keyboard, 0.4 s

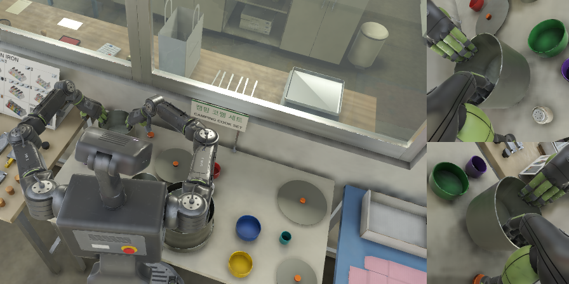R -206 1317 1079, 15 97 18, -99 13 10, 61, tips 15 10 125, 21 86 125, 4 85 125, -12 87 121, -27 88 109. L -420 1319 1112, -9 97 21, -98 -13 18, 61, tips 15 -10 125, 21 -86 125, 4 -85 125, -13 -87 121, -27 -88 109. Base. Camera 1441, 7 78 62, 100 -9 0

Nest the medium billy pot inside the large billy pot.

R> r17 x16 index 0 -2 0 middle 0 -2 0 ring 0 -2 1 little -1 -1 -1 L> r18 x4 index -1 1 1 middle 0 1 0 ring 0 2 0 little 0 1 1
